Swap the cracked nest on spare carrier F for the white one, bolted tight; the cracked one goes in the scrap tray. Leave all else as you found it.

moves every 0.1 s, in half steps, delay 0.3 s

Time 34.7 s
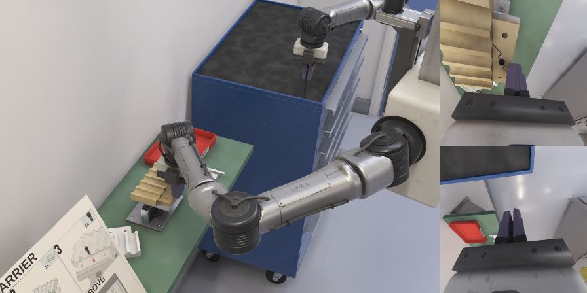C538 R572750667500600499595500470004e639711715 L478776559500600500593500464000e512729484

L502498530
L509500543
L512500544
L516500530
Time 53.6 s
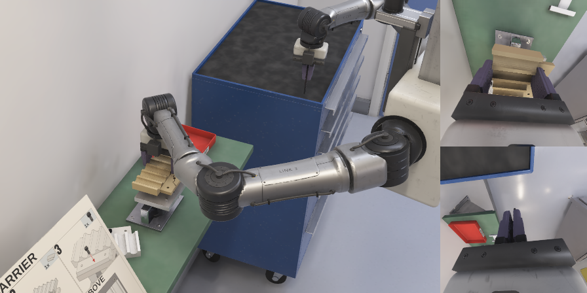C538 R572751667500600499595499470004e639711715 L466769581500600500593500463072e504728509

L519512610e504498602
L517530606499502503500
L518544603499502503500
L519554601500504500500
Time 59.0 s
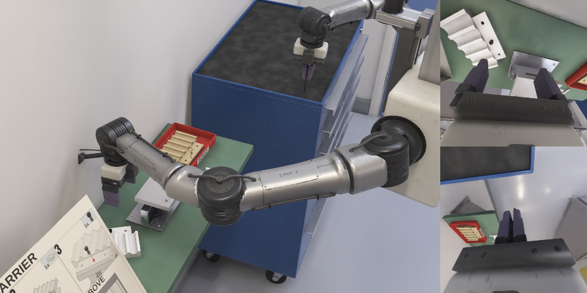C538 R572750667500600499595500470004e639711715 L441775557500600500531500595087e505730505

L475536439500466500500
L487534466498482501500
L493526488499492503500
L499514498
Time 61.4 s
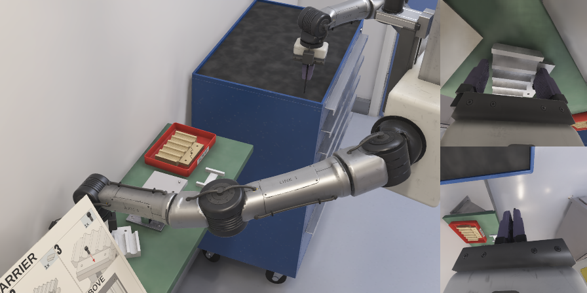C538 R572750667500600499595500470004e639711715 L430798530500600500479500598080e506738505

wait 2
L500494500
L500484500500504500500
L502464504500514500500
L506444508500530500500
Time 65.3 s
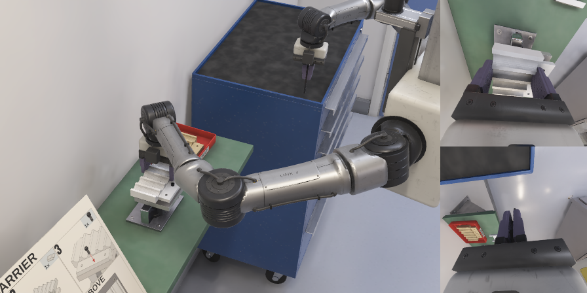C538 R572750667500600499595500470004e639711715 L465774576499600500593500463072e505730505

hold
L498500501
L498502501
L500504500
L500504500
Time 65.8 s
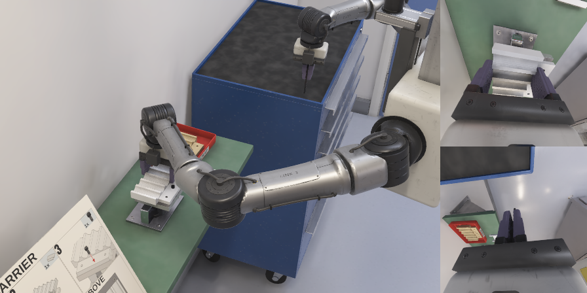C538 R572750667500600499595500470004e639711715 L465776576499600500593501463072e505731505

L499504498
L499504498500498500513
hold
hold
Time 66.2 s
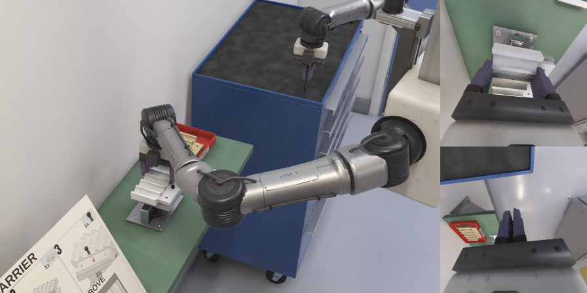C538 R572750667500600499595500470004e639711715 L465776576499600500593500463072e505731505

hold
hold
hold
hold
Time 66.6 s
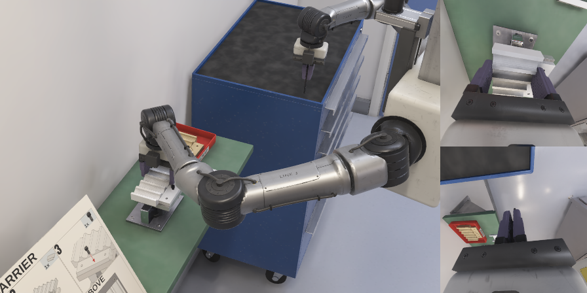C538 R572750667500600499595500470004e639711715 L465777576500600500593500464077e505732505

hold
L500494500
L500486500500500500460
L505480497500500500460
L511478494500500500460
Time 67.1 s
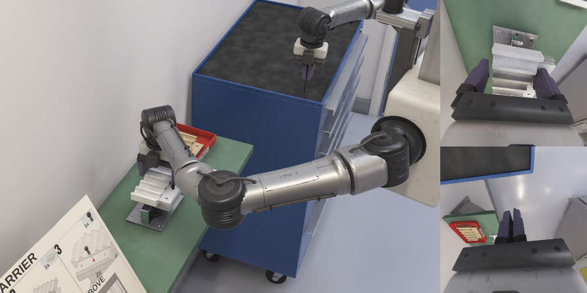C538 R572750667500600499595500470004e639711715 L465777576499600499593500464085e505732505

L520484487
L527490483500502500460
L533498481499500498460
L534500482499500498460
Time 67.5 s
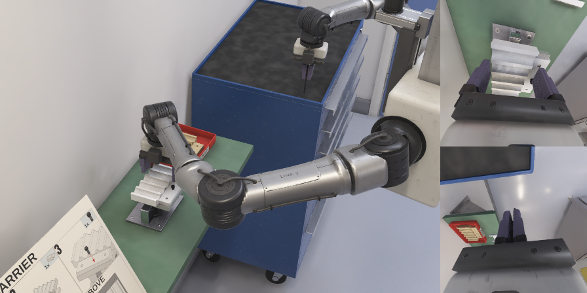C538 R572750667500600499595500470004e639711715 L467773575499600500593501464075e505730504

L533500481502500499460
L534500480502500499460
L534500478500500500465
L533500481e510494472
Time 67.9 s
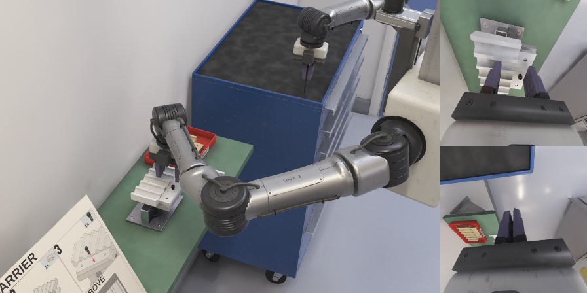C538 R572750667500600499595500470004e639711715 L473772571499600499593500464039e507730498

L527504483e509494475
L523508488501500497500e508496480
L512516493
L504520498
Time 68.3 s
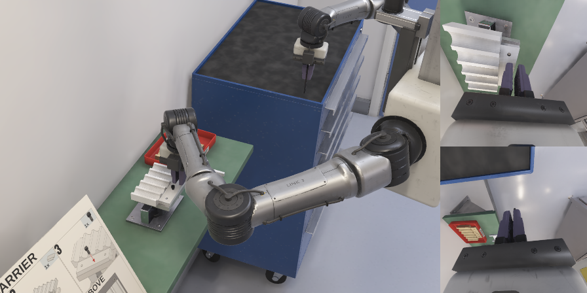C538 R572750667500600499595500470004e639711715 L480772567499600500593501463003e509730491

L498520501
L496512502
L485506506
L471502506
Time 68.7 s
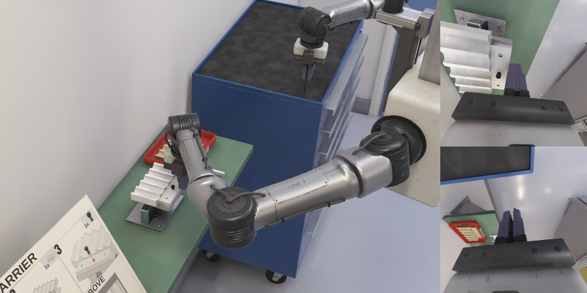C538 R572750667500600499595500470004e639711715 L482776566500600500593500463000e510730489

L472500494
L481498476
L476498463
L476498458
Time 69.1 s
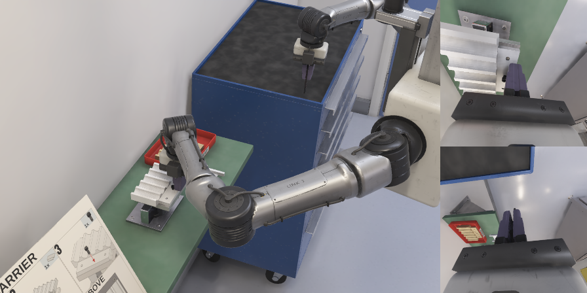C538 R572750667500600499595500470004e639711715 L479777567501600500593499463000e509731491

L489498467
L508496485
L523498522
L526502550
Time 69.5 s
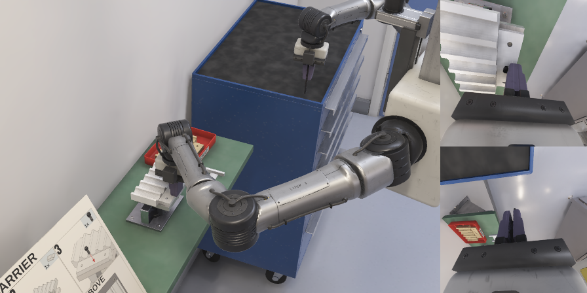C538 R572751667500600499595499470004e639711715 L477777560501600500593499463000e511730487

L507502548
L485498524
L477498492
L481500472
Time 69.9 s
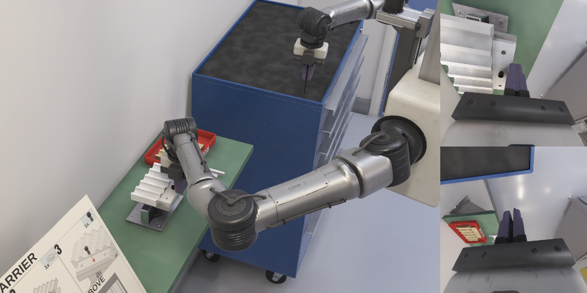C538 R572751667500600499595499470004e639711715 L480777564500600500593500463000e511731488

L474500459
L477498460
L490498469
L508498485
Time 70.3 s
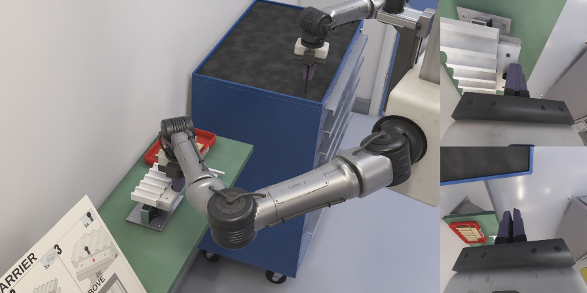C538 R573750668500600499595499470004e639711715 L478777564501600500593499463000e510731490

L522498520
L526500550e485500533
L507500548
L485500524
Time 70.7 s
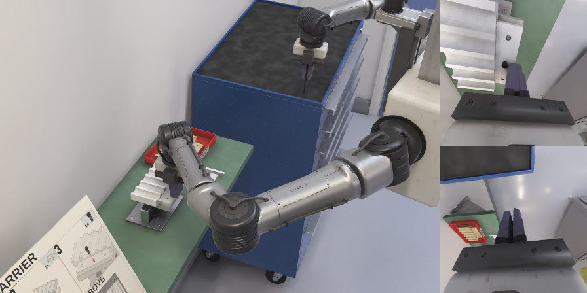C538 R572750667500600499595500470004e639711715 L478777559500600500593500464000e512730485

L479500491
L479500473
L475500461
L477500460
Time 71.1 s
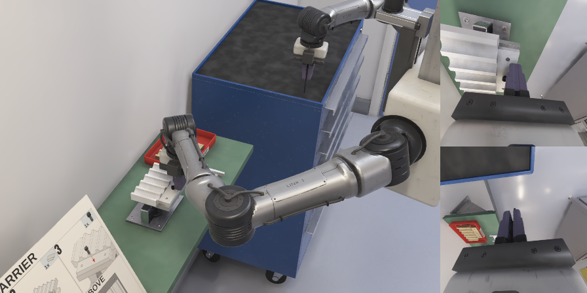C538 R572750667500600499595499470004e639711715 L479777567501600500593499463000e509731491

L490498469
L507498483
L522498520
L526502550
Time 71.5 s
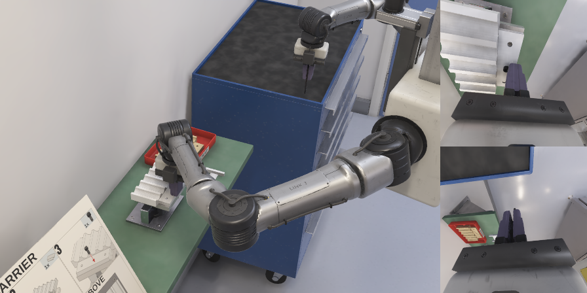C538 R573751667500600499595499470004e639711715 L477777561501600500593499463000e511730487

L508502550
L485500524
L477498492
L480498470
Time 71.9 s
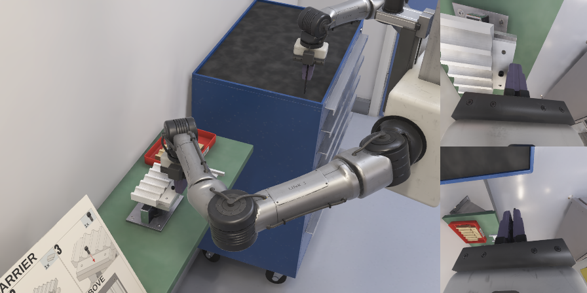C538 R572751667500600499595499470004e639711715 L480777564500600500593500463000e511731488

L474498459
L476498458
L490498469
L508498485
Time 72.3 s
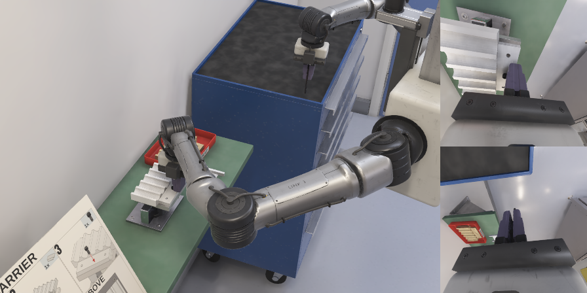C538 R573750668500600499595499470004e639711715 L478777564501600500593499463000e510731490

L523498522
L526500550e485502533
L507500548e485502535
L485500524e490498523
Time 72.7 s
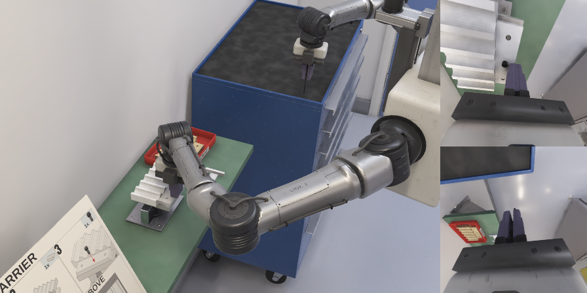C538 R572750667500600499595500470004e639711715 L478777559500600500593500464000e512730485

L477500492
L479500473
L475500461
L477500460
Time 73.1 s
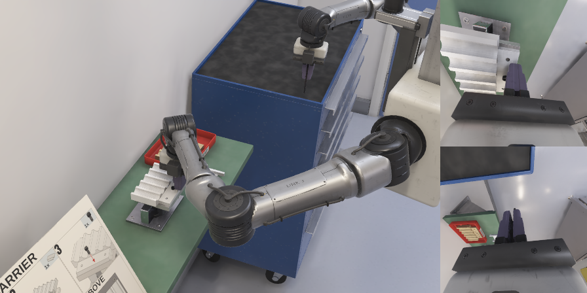C538 R572750667500600499595500470004e639711715 L479777567501600500593499463000e509731491

L489498467
L506498481
L521498518
L528502549
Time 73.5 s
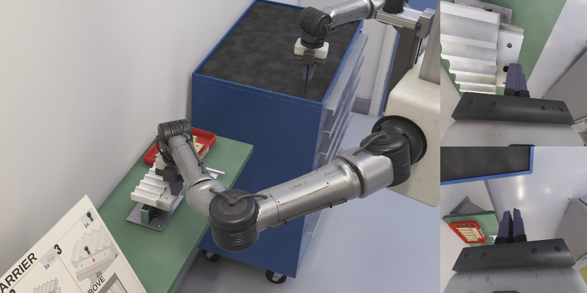C538 R573751667500600499595499470004e639711715 L477777562501600500593499463000e511730487

L520502546
L506500520
hold
L501500497
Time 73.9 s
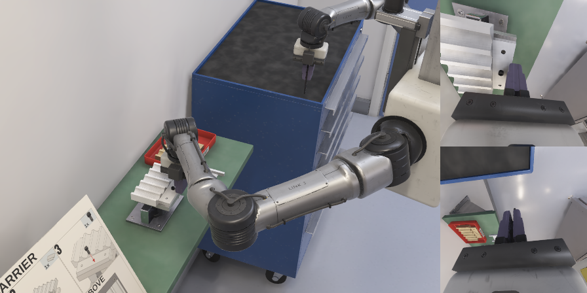C538 R572750667500600499595499470004e639711715 L481777565500600500593500463000e511731488

L501498502
L501492502500498500500
L499482503500492500536
L500468509500474500500
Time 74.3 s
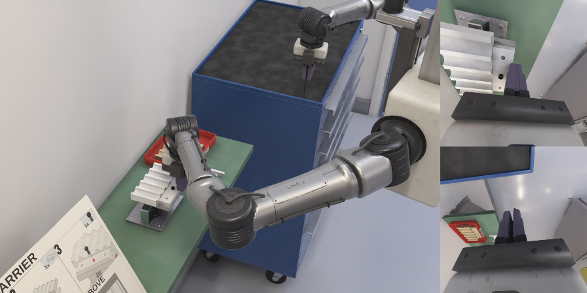C538 R572750667500600499595500470004e639711715 L481777566500600500593500463000e510731490

L500456521500454500500
L501446531500430500500
L502444538500412500500e485480535
L504444541500404500500
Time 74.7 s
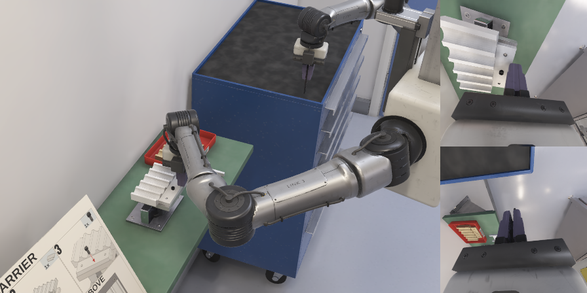C538 R572750667500600499595500470004e639711715 L481772567500600500597500475000e509730490

L504444541500402500500
L503444539500404500500
L502448538500410500500
L501462529500430500500
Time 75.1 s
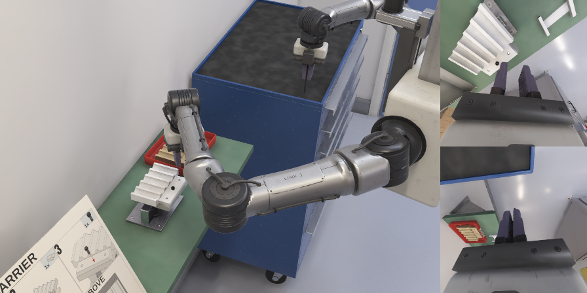C538 R572750667500600499595500470004e639711715 L481762574500600500596500527024e507727497

L500476518500454500500
L502488508500478500500
L501496502500492500500
hold
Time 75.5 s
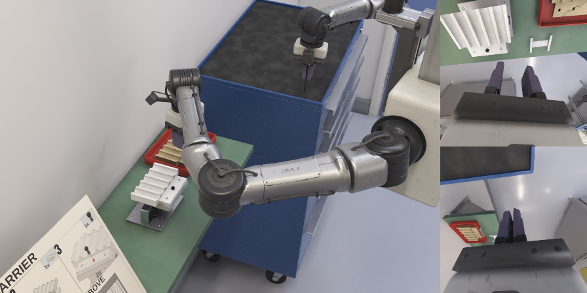C538 R572750667500600499595500470004e639711715 L482752581500600500563500578036e504724505

hold
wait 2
B499504502
B497514508
B494529517
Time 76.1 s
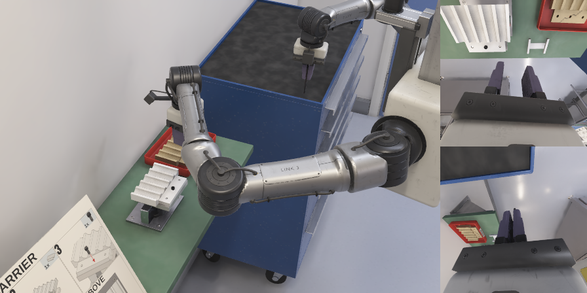C538 R572750667500600499595500470004e639711715 L482750582500600500555500584036e504724506

L496498493 B491544525
B490555531
B491560535
B492561535
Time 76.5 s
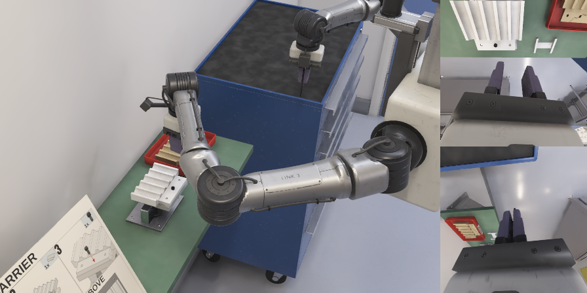C538 R567750659500600499596500473004e634711710 L479751572500600500552500585036e503724498

B494556533
B496547527
B498534520
B499519511
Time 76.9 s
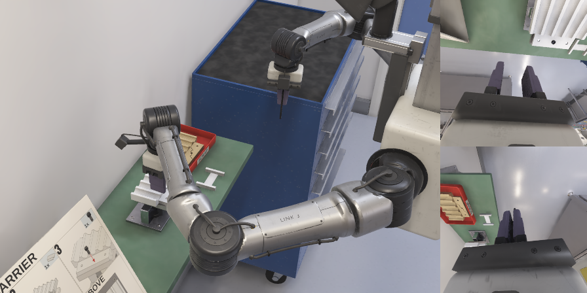C538 R548750628500600499598500483004e611711687 L469750533500600500544500590036e501723464

hold
hold
hold
hold
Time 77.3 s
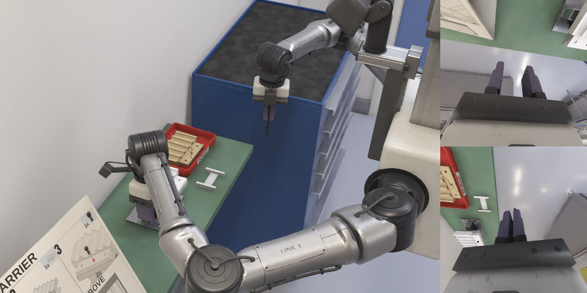C538 R539751612500600499599500488004e596711671 L465750512500600500539500592036e501724442

hold
hold
hold
R487500492500496500500
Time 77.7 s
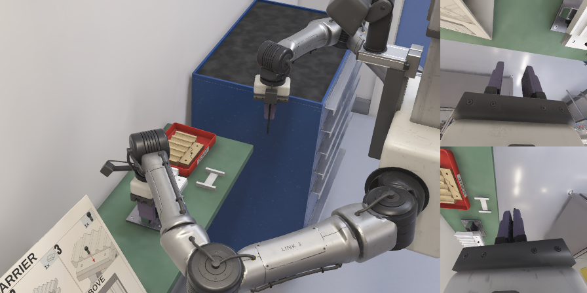C538 R539750613500600499599500487004e597711672 L466750514500600500539500592036e501724443

R468502479500490500500
R441502460500482500500
R422502447500476500500
R411504438500470500500
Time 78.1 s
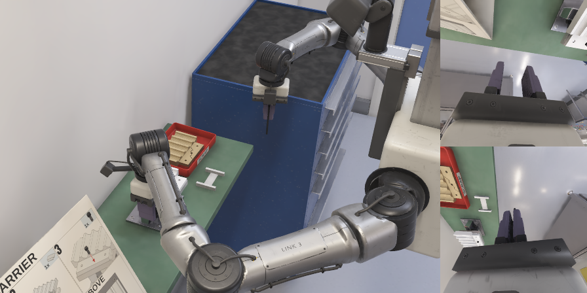C538 R538750612500600499599499489004e596711671 L466750514500600500539500592036e501724443

R405504433501468502500
R404504434499468503500
R401504433499470503500
R404504434501470502500
